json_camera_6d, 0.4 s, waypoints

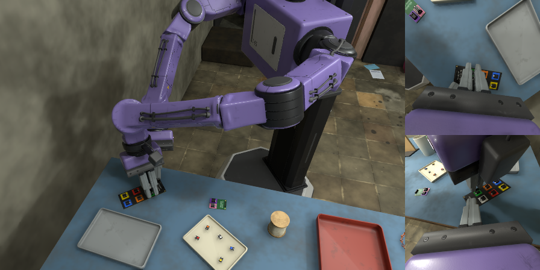R -127 111 830, 5 95 -30, -100 4 -5, 0. L -136 145 782, 16 89 43, -88 32 -35, 9. Camera 675, 1 -72 -69
{"right": {"position": [-0.127, 0.111, 0.830], "rotation": [0.039, -0.300, -0.953, -0.998, 0.040, -0.054], "gripper": 0.000}, "left": {"position": [-0.136, 0.145, 0.782], "rotation": [0.448, 0.328, -0.832, -0.881, 0.323, -0.347], "gripper": 0.009}}

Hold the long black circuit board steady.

{"right": {"position": [-0.127, 0.114, 0.832], "rotation": [0.038, -0.292, -0.956, -0.998, 0.041, -0.053], "gripper": 0.000}, "left": {"position": [-0.137, 0.150, 0.786], "rotation": [0.447, 0.329, -0.832, -0.881, 0.323, -0.346], "gripper": 0.000}}
